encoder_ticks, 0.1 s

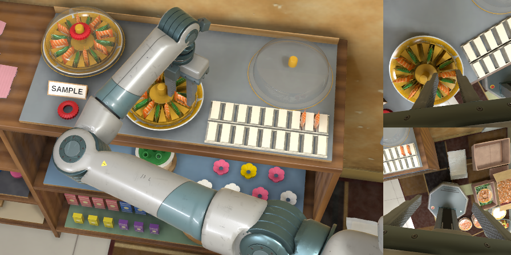R joints 114 5 -68 110 -59 103 -66, 356 65 1145, 0 0 -100, 0 -100 0, 128. L joints -22 80 38 111 86 -108 12, 393 615 908, 0 0 -100, -5 -100 0, 44. Torso joints 610. Base. Camera -352 167 2213, 44 25 -86, 47 -88 -1
3341,2105,1280,3304,1381,3216,1294,128,1792,2955,2483,3313,3027,821,2186,44,610,0,0,2048

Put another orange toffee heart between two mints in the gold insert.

3341,2105,1280,3305,1380,3216,1294,128,1789,2948,2476,3316,3018,830,2185,42,610,0,0,2048
